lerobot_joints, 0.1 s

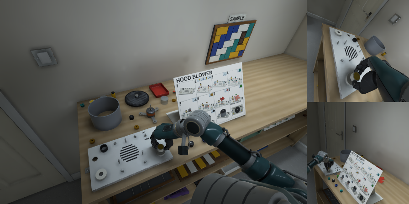R joints -39 42 39 130 67 -66 -20, 335 -348 940, 6 0 -100, 92 38 6, 23, tips 15 28 124, 23 67 126, 6 65 125, -10 43 56, -22 42 51. Torso joints 762. Base. Head -46 40. Camera 109 -67 1493, 53 -55 -64, -72 -69 0
{"j1.pos": -38.8, "j2.pos": 41.9, "j3.pos": 39.1, "j4.pos": 129.6, "j5.pos": 67.1, "j6.pos": -65.6, "j7.pos": -19.9, "grip.pos": 24, "thumb_x.pos": 14.7, "thumb_y.pos": 28.4, "thumb_z.pos": 124.1, "index_x.pos": 23.4, "index_y.pos": 66.7, "index_z.pos": 125.7, "middle_x.pos": 6.0, "middle_y.pos": 65.5, "middle_z.pos": 124.6, "ring_x.pos": -10.4, "ring_y.pos": 42.7, "ring_z.pos": 55.9, "little_x.pos": -22.0, "little_y.pos": 41.7, "little_z.pos": 51.1, "t1.pos": 761.6, "forward.pos": 0.0, "left.pos": 0.0, "turn_left.pos": 0.0, "pan.pos": -46.2, "tilt.pos": 39.9}

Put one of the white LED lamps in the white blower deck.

{"j1.pos": -38.7, "j2.pos": 41.6, "j3.pos": 38.3, "j4.pos": 129.1, "j5.pos": 66.7, "j6.pos": -65.0, "j7.pos": -20.4, "grip.pos": 8, "thumb_x.pos": 15.9, "thumb_y.pos": 39.7, "thumb_z.pos": 121.1, "index_x.pos": 22.4, "index_y.pos": 58.7, "index_z.pos": 123.7, "middle_x.pos": 6.0, "middle_y.pos": 62.2, "middle_z.pos": 123.5, "ring_x.pos": -10.6, "ring_y.pos": 43.0, "ring_z.pos": 55.8, "little_x.pos": -21.3, "little_y.pos": 40.9, "little_z.pos": 51.6, "t1.pos": 761.6, "forward.pos": 0.0, "left.pos": 0.0, "turn_left.pos": 0.0, "pan.pos": -46.2, "tilt.pos": 39.9}
